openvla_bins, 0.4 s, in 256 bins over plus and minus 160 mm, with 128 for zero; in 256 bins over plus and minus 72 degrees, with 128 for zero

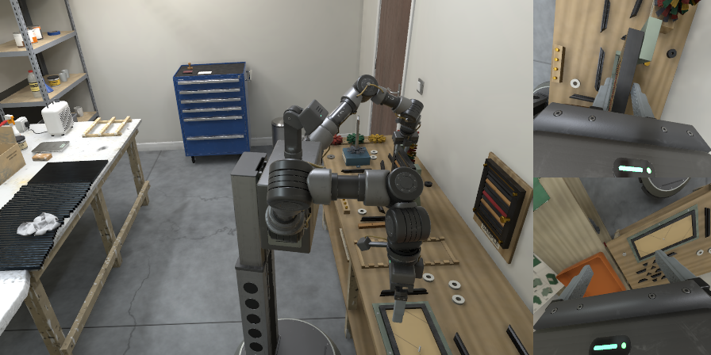R 301 278 942, 5 87 49, 22 -49 84, 110. L 667 -130 2010, 4 65 76, 100 -5 -2, 34. Base. Camera 2001, -5 -87 -49

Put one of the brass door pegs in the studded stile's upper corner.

128 128 128 128 128 128 255 111 101 107 126 130 132 78 128 128 128
